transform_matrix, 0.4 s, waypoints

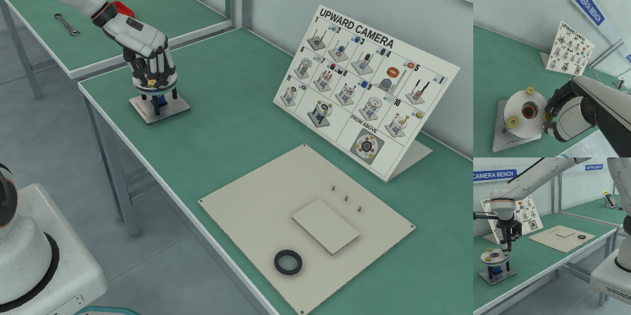R 556 308 121, 0 0 -100, 73 -69 0, 19, tips 21 43 177, 34 84 178, 9 84 178, -14 57 94, -31 56 85. Camera 101 -565 720, 48 56 -68, 76 -65 0
matrix: 0.687 0.727 0.002 0.556 0.727 -0.687 -0.003 0.308 0.000 0.004 -1.000 0.121; gripper: 0.019; thumb: 0.021 0.043 0.177; index: 0.034 0.084 0.178; middle: 0.009 0.084 0.178; ring: -0.014 0.057 0.094; little: -0.031 0.056 0.085

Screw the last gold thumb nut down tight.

matrix: 0.687 0.727 0.002 0.556 0.727 -0.687 -0.004 0.308 -0.001 0.004 -1.000 0.120; gripper: 0.000; thumb: 0.025 0.085 0.161; index: 0.030 0.066 0.171; middle: 0.008 0.066 0.168; ring: -0.014 0.057 0.088; little: -0.029 0.057 0.079
